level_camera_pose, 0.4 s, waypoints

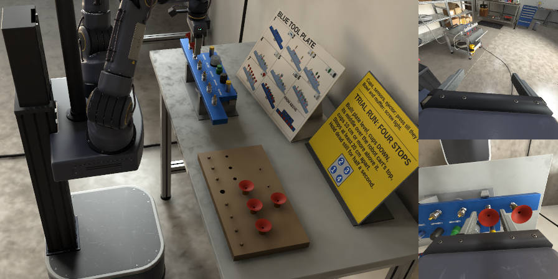R 4 976 1627, -1 100 4, -25 -4 97, 52. L -634 805 1795, -75 41 -52, -57 0 82, 110. Base. Camera 1102, 4 66 75, 100 -6 0
R501744657499600504475496597052 L342701699425541448443500582110 B500500500

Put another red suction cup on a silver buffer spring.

R501741657
